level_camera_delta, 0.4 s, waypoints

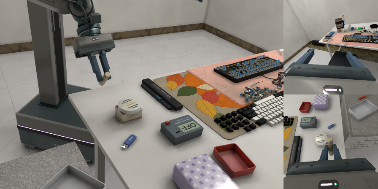R -80 373 688, 37 77 -52, -83 3 -56, 16. L 364 267 1494, 84 29 -45, -53 29 -80, 110. Camera 1241, 4 52 85, 100 -8 0

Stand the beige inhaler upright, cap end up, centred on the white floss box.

R540497487459499473496 L500500500500500500500
